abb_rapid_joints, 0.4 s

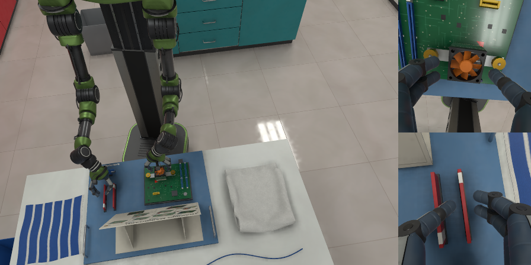R joints -9 13 78 39 -68 69, 642 -74 838, 51 1 -86, 18 -98 10, 24, tips 0 -20 145, 12 20 146, -12 20 147. L joints 6 1 102 39 -92 101, 499 200 869, 7 2 -100, 23 -97 -1, 67, tips 0 42 145, 12 -42 147, -12 -42 147. Torso joints 687. Base. Camera 1184 506 2247, -55 -7 -83, -9 100 -3
T_ROB_R: MoveAbsJ [-9.5,13.0,77.5,38.6,-68.2,68.9], vmax, fine, tool0;
T_ROB_R: g_MoveTo 23.7;
T_ROB_R: Set_thumb [0.0,-20.5,145.1];
T_ROB_R: Set_index [11.5,20.2,146.2];
T_ROB_R: Set_middle [-11.5,20.4,147.1];
T_ROB_L: MoveAbsJ [6.3,0.9,101.8,38.8,-91.8,100.7], vmax, fine, tool0;
T_ROB_L: g_MoveTo 67.4;
T_ROB_L: Set_thumb [0.0,42.5,145.3];
T_ROB_L: Set_index [11.5,-42.2,146.8];
T_ROB_L: Set_middle [-11.5,-41.8,146.8];
Set_torso [687.0];
Set_base [0.0,0.0,0.0];

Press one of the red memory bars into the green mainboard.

T_ROB_R: g_MoveTo 23.5;
T_ROB_R: Set_thumb [0.0,-20.8,145.1];
T_ROB_R: Set_index [11.5,20.3,146.1];
T_ROB_R: Set_middle [-11.5,20.3,147.1];
T_ROB_L: MoveAbsJ [28.5,-6.5,111.2,56.3,-88.4,118.9], vmax, fine, tool0;
T_ROB_L: g_MoveTo 67.8;
T_ROB_L: Set_thumb [0.0,42.8,145.4];
T_ROB_L: Set_index [11.5,-41.8,146.9];
T_ROB_L: Set_middle [-11.5,-42.2,146.8];
